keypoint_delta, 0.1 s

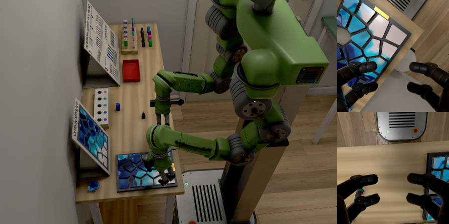R 21 1203 1003, -1 100 -1, 9 -1 -100, 43, tips 18 -30 131, 18 30 131, -18 30 131, -18 -30 131. L 13 1197 720, 1 100 0, 65 0 -76, 48, tips 19 32 131, 18 -32 130, -18 -32 131, -18 32 130. Base. Camera 1302, 3 75 66, 100 -4 0

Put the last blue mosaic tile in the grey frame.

R529486540501500503501501503i500500500m500500500r500499500 L469506499484500486514499516t500500500i500500500m500500500r500500500 B500500500
